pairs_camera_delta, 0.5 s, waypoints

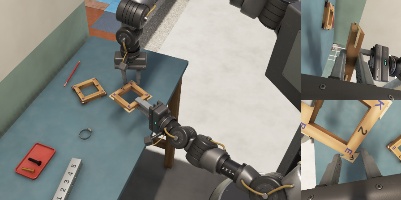R -70 -71 1281, -1 71 70, -100 -2 1, 38. L -40 12 1214, -70 -52 50, 0 -69 -72, 19. Camera 1014, 1 -69 -73

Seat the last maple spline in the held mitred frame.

R: position x=+0 y=+0 z=-3 rotation rx=+1.0 ry=+0.0 rz=+0.0 grip=-10 | L: position x=+0 y=+0 z=+0 rotation rx=+0.3 ry=-0.1 rz=+0.2 grip=-19
